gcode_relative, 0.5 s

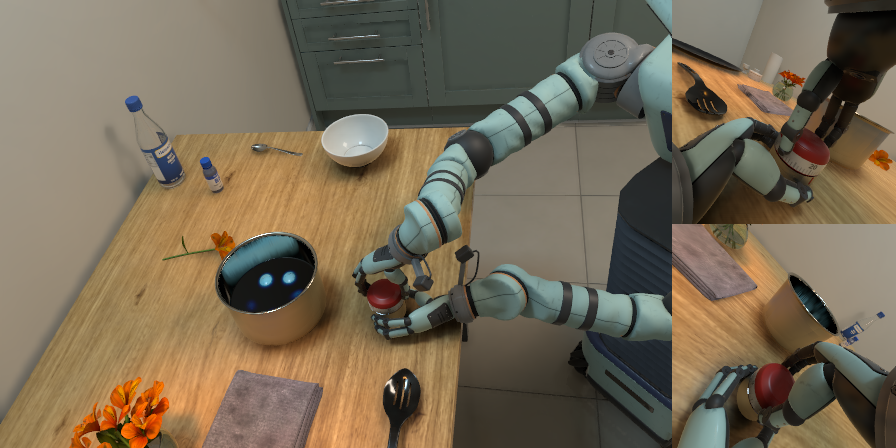R 728 -188 55, 0 1 -100, 61 -79 -1, 55, tips 11 5 104, 18 74 105, 3 73 105. L 729 -184 18, 33 -90 -29, -94 -34 0, 56, tips 13 -3 104, 18 -72 105, 3 -72 105. Camera 1008 395 874, -26 -67 -70, -83 53 -19

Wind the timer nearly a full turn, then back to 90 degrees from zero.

T1 G91 G1 X1.7 Y1.6 Z-0.1 A-0.1 B-0.1 C-24.0 S40.6
T1 M100 (thumb) 2.4 0.7 0.6
T2 G91 G1 X-0.3 Y0.3 Z0.2 A0.0 B0.0 C0.0 S41.0
